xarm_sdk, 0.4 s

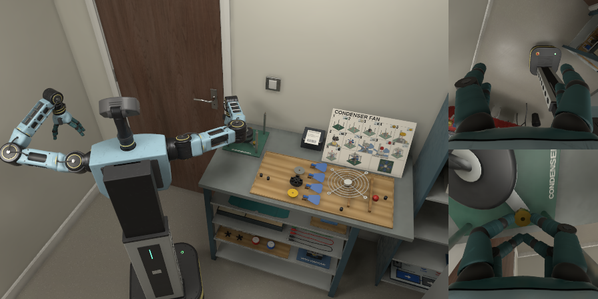R 437 -519 70, -6 4 -100, -79 60 8, 19, tips 18 -18 130, 19 17 130, -19 5 127, -19 -6 127. L 339 321 314, 0 0 -100, 0 -100 0, 112, tips 19 66 131, 19 -66 131, -19 -66 131, -19 66 131. Base. Camera -1145 -244 1457, 72 -10 -69, -18 -98 -4
right.set_servo_cartesian([437.2, -519.2, 69.8, 175.6, -0.3, -127.3])
right.set_gripper_position(148)
right.move_thumb(18.4, -18.4, 129.8)
right.move_index(18.6, 17.2, 130.4)
right.move_middle(-18.6, 4.9, 126.7)
right.move_ring(-18.6, -5.6, 126.7)
left.set_servo_cartesian([339.1, 321.3, 313.6, -179.9, 0.1, 0.0])
left.set_gripper_position(850)
left.move_thumb(18.6, 66.1, 131.1)
left.move_index(18.6, -66.1, 131.0)
left.move_middle(-18.6, -66.1, 131.0)
left.move_ring(-18.6, 66.1, 131.0)
base.move(0.0, 0.0, 0.0)

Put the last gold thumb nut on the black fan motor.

right.set_servo_cartesian([437.6, -519.1, 55.0, 175.7, -0.4, -127.4])
right.set_gripper_position(34)
right.move_thumb(18.3, -0.4, 122.7)
right.move_index(18.6, -11.8, 115.4)
right.move_middle(-18.6, -11.1, 116.7)
right.move_ring(-18.6, 11.1, 117.0)
left.set_servo_cartesian([339.0, 321.4, 313.7, -180.0, 0.1, 0.0])
base.move(0.1, 0.2, 0.0)
